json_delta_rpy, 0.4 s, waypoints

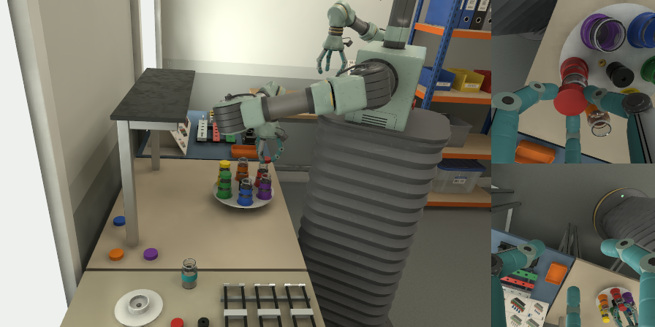R 294 -429 1222, 0 0 -100, -40 92 0, 73, tips 0 -44 146, 39 22 146, -38 22 146. L 361 72 973, 0 0 -100, 3 100 0, 33, tips 0 22 146, 23 -14 146, -21 -12 146. Base. Camera -57 1203 1539, 36 -82 -44, -90 -43 7

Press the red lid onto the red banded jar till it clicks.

{"right": {"position": {"x": -0.1, "y": 0.1, "z": 0.0}, "thumb": {"thumb_x": 0.0, "thumb_y": -0.7, "thumb_z": 0.0}, "index": {"index_x": 1.1, "index_y": 0.8, "index_z": 0.0}, "middle": {"middle_x": 0.1, "middle_y": -0.3, "middle_z": 0.0}}, "left": {"position": {"x": -0.1, "y": 1.6, "z": -0.1}, "grip": 0.12, "thumb": {"thumb_x": 0.0, "thumb_y": -14.3, "thumb_z": -6.1}, "index": {"index_x": -18.1, "index_y": 10.0, "index_z": -8.1}, "middle": {"middle_x": 19.1, "middle_y": 11.0, "middle_z": -10.0}}}
